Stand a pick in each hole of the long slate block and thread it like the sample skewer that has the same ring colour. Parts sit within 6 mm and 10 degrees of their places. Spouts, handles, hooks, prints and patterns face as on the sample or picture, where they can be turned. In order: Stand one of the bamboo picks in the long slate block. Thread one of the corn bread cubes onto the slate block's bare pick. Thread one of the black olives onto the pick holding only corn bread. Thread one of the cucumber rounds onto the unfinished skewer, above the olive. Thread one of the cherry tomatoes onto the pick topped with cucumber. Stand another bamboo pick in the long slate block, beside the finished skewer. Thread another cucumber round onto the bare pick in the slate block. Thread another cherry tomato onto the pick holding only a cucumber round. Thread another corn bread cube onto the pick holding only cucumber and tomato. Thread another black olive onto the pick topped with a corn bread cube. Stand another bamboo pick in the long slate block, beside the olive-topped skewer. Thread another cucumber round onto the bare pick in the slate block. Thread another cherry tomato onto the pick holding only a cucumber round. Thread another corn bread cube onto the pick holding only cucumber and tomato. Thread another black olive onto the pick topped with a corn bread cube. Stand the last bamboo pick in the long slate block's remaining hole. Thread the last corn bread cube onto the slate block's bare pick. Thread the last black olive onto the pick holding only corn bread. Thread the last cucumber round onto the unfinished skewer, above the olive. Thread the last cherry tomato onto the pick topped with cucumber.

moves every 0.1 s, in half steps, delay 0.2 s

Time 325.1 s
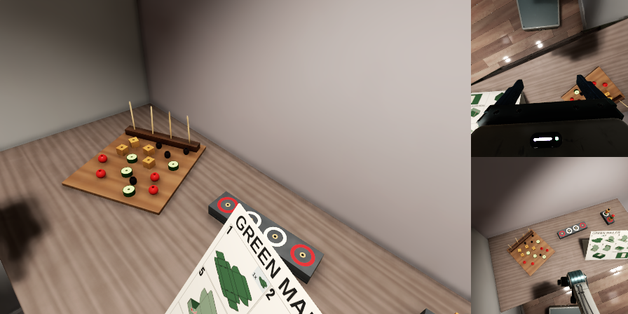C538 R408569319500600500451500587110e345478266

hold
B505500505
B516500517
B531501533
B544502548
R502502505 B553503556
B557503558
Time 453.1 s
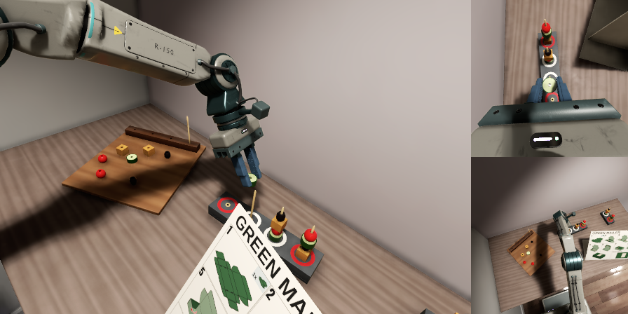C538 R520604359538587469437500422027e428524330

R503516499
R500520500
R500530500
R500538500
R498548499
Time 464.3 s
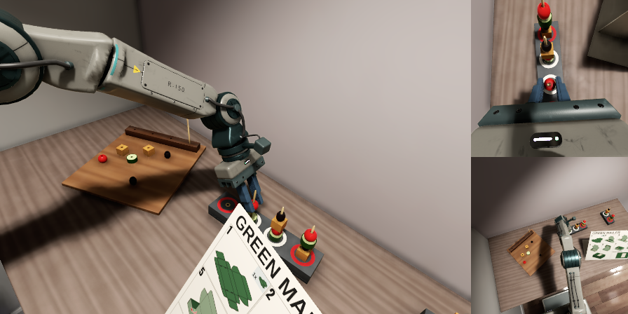C538 R521623358539587469437500422024e431533334

R500528500
R500520500
R500512500
hold
hold
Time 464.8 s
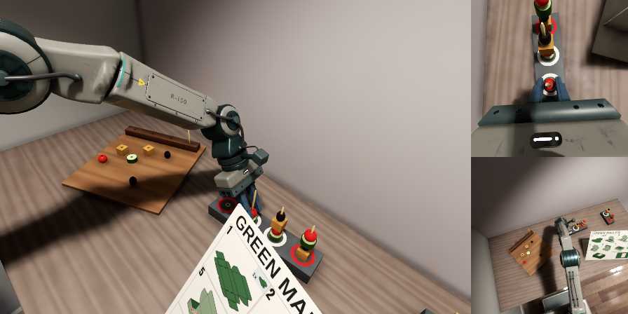C538 R521628358539587468437500422024e432536335

R500504500500500500519
R500502500
R500500500
R500494500
R500494500
R496492503
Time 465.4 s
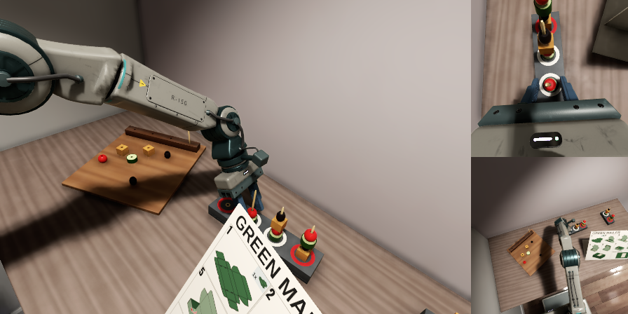C538 R521628358539587468437500422043e432536335

R478480516
R458470532
R439470552
R427480561
R420486566
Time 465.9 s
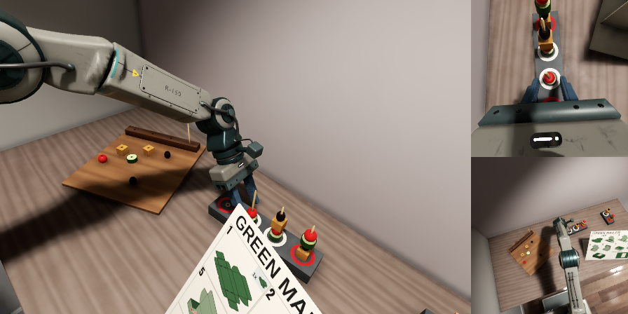C538 R515623363539586468437500422043e427530338

R417488567
R419490568500498500500
R419494568
R418496570
R416496569
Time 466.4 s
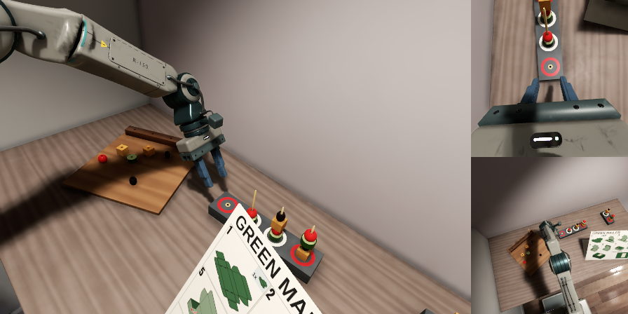C538 R494620381540586469438500422043e414526346

R419498568499498502500
R420500566
R419500568
R418500570
R419502568502498501500
